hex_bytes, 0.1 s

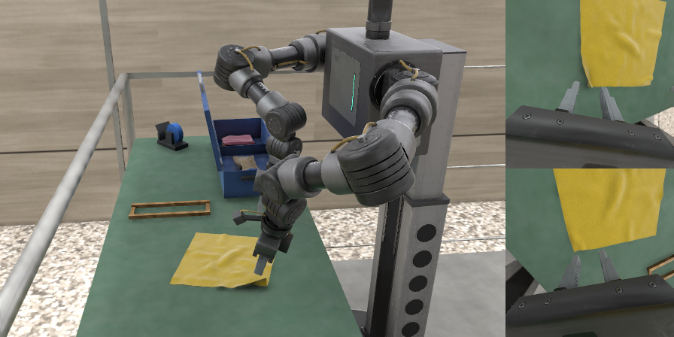R 41 702 1233, -20 98 -3, -98 -20 8, 35. L 23 701 1005, -21 94 28, 33 -20 92, 38. Base. Camera 786, 0 41 91, 100 0 0

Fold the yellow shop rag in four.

7FE83F7EF8177F381CAF483D7FE7F48087D88BDA01800800800
